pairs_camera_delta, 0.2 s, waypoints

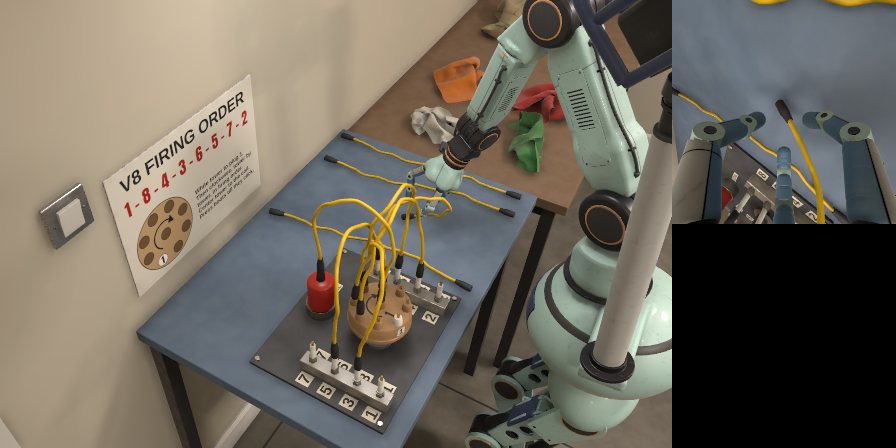R 208 -53 1534, -41 61 68, 74 65 -14, 48, tips 0 -32 147, 28 16 147, -28 16 147. Base. Camera 1904, 1 -73 -69

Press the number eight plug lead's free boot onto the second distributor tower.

position x=-1 y=+1 z=+2 rotation rx=-0.2 ry=-1.2 rz=-0.1 grip=-2 thumb thumb_x=+0 thumb_y=+2 thumb_z=+0 index index_x=-3 index_y=-1 index_z=+0 middle middle_x=+2 middle_y=-1 middle_z=+0 | base forward=+0 left=+0 turn_left=+0.0
